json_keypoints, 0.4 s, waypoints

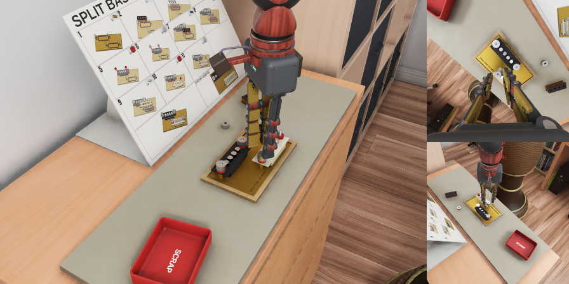R 597 208 860, -1 0 -100, 62 -78 -1, 26. Camera 481 785 1335, 26 -73 -63, -94 -34 0
{"arm": {"points": [599.0, 208.2, 980.0, 583.0, 225.8, 860.2, 611.9, 189.8, 859.9]}}

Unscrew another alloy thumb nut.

{"arm": {"points": [599.5, 208.5, 976.0, 583.4, 226.3, 856.2, 612.1, 190.2, 855.9]}}
